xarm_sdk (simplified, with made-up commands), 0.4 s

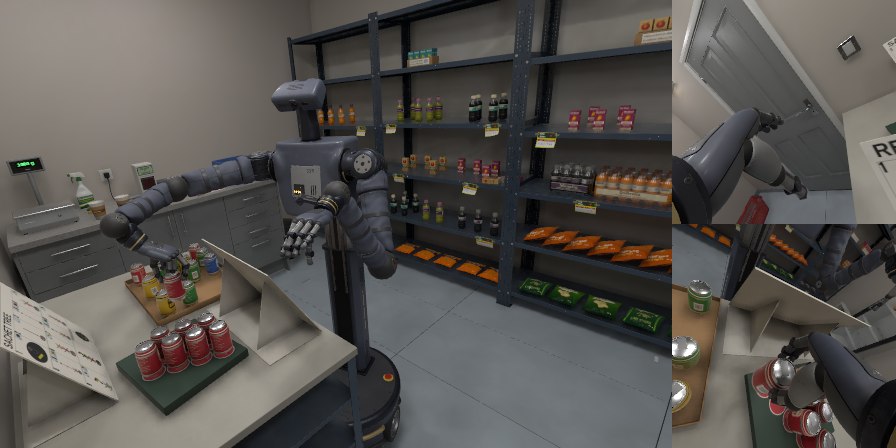R 551 -252 201, -1 0 -100, -64 77 0, 46, tips 15 16 124, 24 77 126, 6 76 125, -10 43 56, -22 42 51. L 538 224 328, 57 0 -82, -82 0 -57, 96, tips 15 12 123, 21 -106 124, 4 -106 125, -13 -107 122, -28 -104 102. Base. Camera 1188 694 694, -82 -45 -34, -45 89 -9
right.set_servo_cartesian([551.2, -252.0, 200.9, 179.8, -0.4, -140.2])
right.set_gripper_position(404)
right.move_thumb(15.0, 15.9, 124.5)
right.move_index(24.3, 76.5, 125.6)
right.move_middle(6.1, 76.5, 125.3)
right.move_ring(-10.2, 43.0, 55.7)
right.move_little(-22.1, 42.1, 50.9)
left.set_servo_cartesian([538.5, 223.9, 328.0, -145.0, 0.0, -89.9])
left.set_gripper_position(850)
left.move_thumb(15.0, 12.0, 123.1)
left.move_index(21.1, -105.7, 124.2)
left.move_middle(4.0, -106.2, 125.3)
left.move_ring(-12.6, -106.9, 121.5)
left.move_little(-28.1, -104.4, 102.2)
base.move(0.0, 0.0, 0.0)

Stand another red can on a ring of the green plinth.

right.set_servo_cartesian([581.3, -158.6, 161.2, 179.9, -0.1, -125.8])
right.set_gripper_position(272)
right.move_thumb(17.0, 42.6, 118.4)
right.move_index(22.7, 63.1, 123.2)
right.move_middle(5.8, 62.8, 121.3)
right.move_ring(-10.3, 43.6, 55.4)
right.move_little(-21.7, 42.1, 50.8)
left.set_servo_cartesian([538.3, 224.6, 327.6, -145.2, -0.1, -89.9])
